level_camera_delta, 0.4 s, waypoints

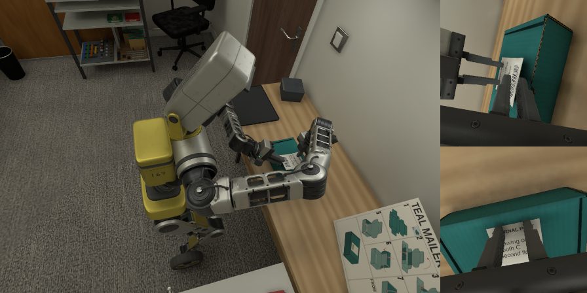R 413 839 565, 0 100 0, 29 0 -96, 28. L 311 825 538, 91 41 -9, -42 90 -12, 10. Base. Camera 919, 6 81 59, 100 -7 0

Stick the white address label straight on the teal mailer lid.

R499504500500500501499 L470525486500499500496 B500500500
